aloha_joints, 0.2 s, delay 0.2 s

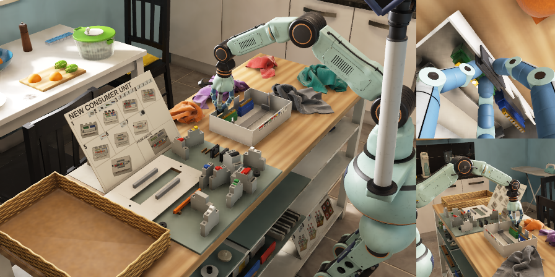R joints -3 47 68 -2 53 70, 644 28 87, 10 -1 -100, 40 -92 5, 11, tips 0 -12 146, 15 9 147, -10 6 145. Torso joints 301. Base. Camera -359 1491 1074, 50 -68 -54, -81 -59 0
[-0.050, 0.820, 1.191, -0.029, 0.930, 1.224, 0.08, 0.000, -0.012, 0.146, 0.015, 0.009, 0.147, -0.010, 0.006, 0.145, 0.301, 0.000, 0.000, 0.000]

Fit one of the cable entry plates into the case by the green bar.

[-0.048, 0.840, 1.199, -0.021, 0.899, 1.219, 0.00, 0.001, -0.007, 0.144, 0.004, -0.001, 0.140, -0.008, 0.009, 0.145, 0.301, 0.000, 0.000, 0.000]
